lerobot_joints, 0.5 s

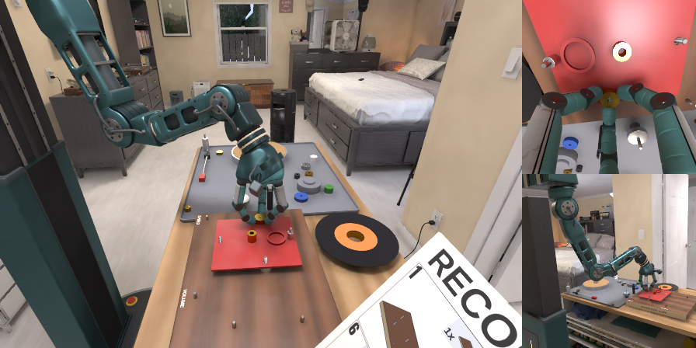R joints 24 15 97 -10 -73 -166, 481 -200 72, 0 0 -100, -78 63 0, 23, tips 0 -19 152, 18 10 153, -17 10 153. Torso joints 831. Base. Camera 445 -671 423, 7 88 -47, 100 -8 -1
{"j1.pos": 24.1, "j2.pos": 15.2, "j3.pos": 97.3, "j4.pos": -10.0, "j5.pos": -73.4, "j6.pos": -165.6, "grip.pos": 15, "thumb_x.pos": 0.0, "thumb_y.pos": -18.7, "thumb_z.pos": 152.4, "index_x.pos": 17.9, "index_y.pos": 10.4, "index_z.pos": 152.9, "middle_x.pos": -16.7, "middle_y.pos": 9.6, "middle_z.pos": 153.3, "t1.pos": 830.6, "forward.pos": 0.0, "left.pos": 0.0, "turn_left.pos": 0.0}

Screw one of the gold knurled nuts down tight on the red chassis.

{"j1.pos": 22.8, "j2.pos": 15.9, "j3.pos": 96.2, "j4.pos": -15.6, "j5.pos": -75.2, "j6.pos": -157.3, "grip.pos": 2, "thumb_x.pos": 0.0, "thumb_y.pos": 4.4, "thumb_z.pos": 138.8, "index_x.pos": -13.8, "index_y.pos": -7.7, "index_z.pos": 131.0, "middle_x.pos": 14.2, "middle_y.pos": -7.8, "middle_z.pos": 130.2, "t1.pos": 830.6, "forward.pos": 0.1, "left.pos": 0.0, "turn_left.pos": 0.0}
